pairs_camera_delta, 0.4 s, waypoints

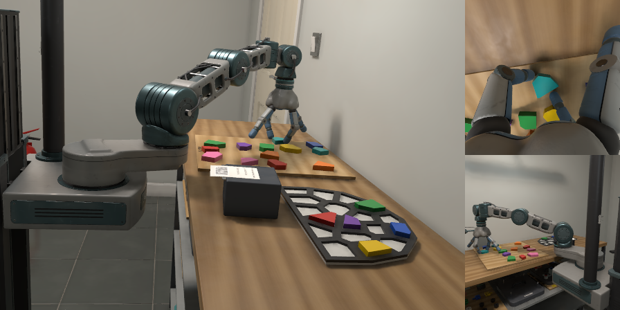R 153 -61 1526, -8 96 26, 66 25 -71, 49, tips 0 -34 158, 124 0 138, 0 34 158, -124 0 138. Base. Camera 359, 9 -96 -26

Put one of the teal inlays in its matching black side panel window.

position x=+0 y=+0 z=+0 rotation rx=+0.1 ry=-0.6 rz=-0.2 grip=-25 thumb thumb_x=+0 thumb_y=+8 thumb_z=+0 index index_x=+0 index_y=+0 index_z=+0 middle middle_x=+0 middle_y=-7 middle_z=+0 ring ring_x=+0 ring_y=+0 ring_z=+0 | base forward=+0 left=+0 turn_left=+0.0
